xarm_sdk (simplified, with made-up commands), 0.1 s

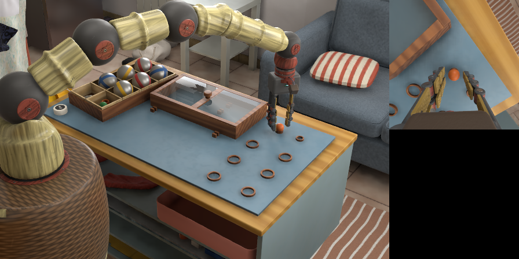R 785 -322 49, 0 0 -100, 78 -62 0, 43. Base. Camera -671 -1022 1045, 68 49 -54, 58 -81 0
arm.set_servo_cartesian([785.4, -321.9, 48.9, -180.0, -0.2, 51.6])
arm.set_gripper_position(275)
base.move(0.0, 0.0, 0.0)

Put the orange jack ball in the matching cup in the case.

arm.set_servo_cartesian([785.6, -321.8, 39.4, -179.9, -0.2, 52.1])
arm.set_gripper_position(146)
